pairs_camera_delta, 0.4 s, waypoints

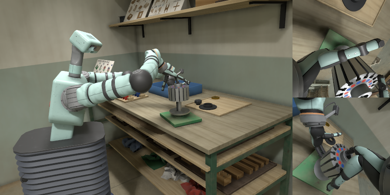R 140 -50 1215, 8 96 27, 97 -14 18, 81, tips 10 -14 102, 15 71 107, 4 128 85. L 174 -18 1260, 13 34 -93, -7 -93 -35, 57, tips 96 8 50, 17 -62 105, 4 -62 107. Base. Camera 1286, -8 -96 -27

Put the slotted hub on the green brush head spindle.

R: position x=-1 y=+3 z=+1 rotation rx=-0.1 ry=-0.3 rz=-0.1 thumb thumb_x=+0 thumb_y=+0 thumb_z=+0 index index_x=+1 index_y=+0 index_z=+0 middle middle_x=+0 middle_y=+0 middle_z=+0 | L: position x=-1 y=+3 z=+1 rotation rx=+0.0 ry=+0.1 rz=+0.0 grip=-18 thumb thumb_x=+0 thumb_y=+0 thumb_z=+0 index index_x=+0 index_y=+7 index_z=-1 middle middle_x=+1 middle_y=+7 middle_z=-1 | base forward=+0 left=+0 turn_left=+0.0
